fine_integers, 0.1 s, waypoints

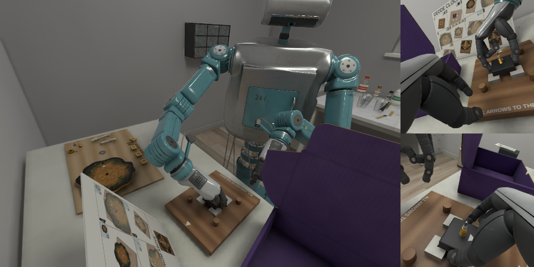R 559 -155 844, -39 25 -89, 52 85 2, 33, tips 15 13 124, 14 75 125, 6 45 62. L 478 -47 876, 20 -30 -93, -96 13 -25, 13, tips 15 -27 124, 15 -66 125, 6 -44 74. Base. Camera 955 -130 1288, -85 -17 -50, -23 97 5
55896,-15479,84440,-7193,-25787,-1965,3260,1475,1262,12444,1433,7495,12524,605,4548,6239,47796,-4718,87626,19683,-23288,5696,1287,1509,-2708,12423,1539,-6632,12521,610,-4360,7414,0,0,0

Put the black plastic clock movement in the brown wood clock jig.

55959,-15519,83714,-7345,-25755,-1848,1768,1509,2459,12348,1661,6430,12354,609,4458,6329,47744,-4786,87538,19672,-23469,5745,1321,1480,-2677,12488,1487,-6635,12550,617,-4358,7326,-36,36,5
